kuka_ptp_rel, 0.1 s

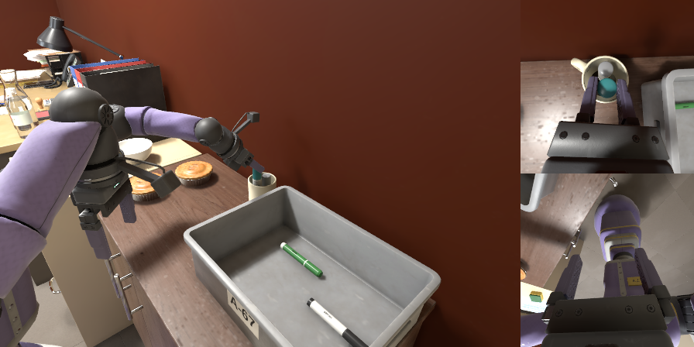R joints 125 2 -69 82 -69 113 -91, 324 53 243, 0 0 -100, 0 -100 0, 68. L joints -30 111 36 84 70 -54 -124, 484 458 142, 57 42 -71, 59 -81 0, 24. Torso joints 176. Camera 571 -279 542, -9 86 -50, 99 10 -1

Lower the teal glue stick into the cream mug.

L: PTP_REL {A1 -1.29, A2 -0.10, A3 -0.57, A4 0.30, A5 -1.20, A6 1.43, A7 1.63}
L: GRIP(17.7)
